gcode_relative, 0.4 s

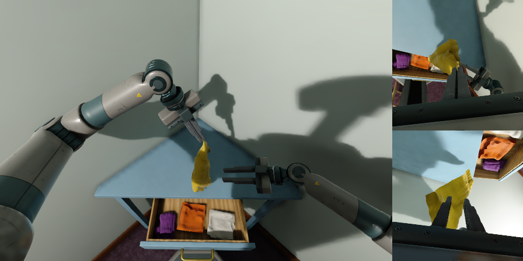R 453 -126 950, 18 91 -37, -98 19 0, 32. L 510 -16 1131, -3 -43 -90, 49 -79 36, 2. Base. Head 0 49. Camera 134 -1 1597, 66 0 -75, 0 -100 0

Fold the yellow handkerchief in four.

T2 G91 G1 X-5.5 Y-1.7 Z-5.9 A1.9 B-0.3 C-16.0 S0.0
